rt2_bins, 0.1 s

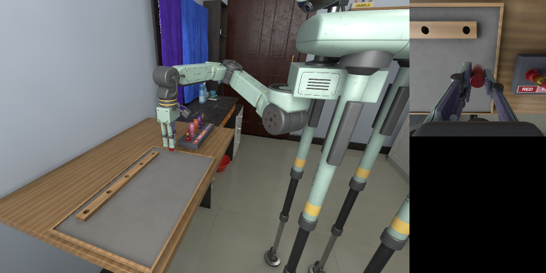R 629 77 76, 0 0 -100, -5 -100 0, 21. Base. Camera 313 681 419, 25 -87 -43, -96 -29 1

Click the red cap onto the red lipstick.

0 126 114 138 128 128 128 228 128 128 128
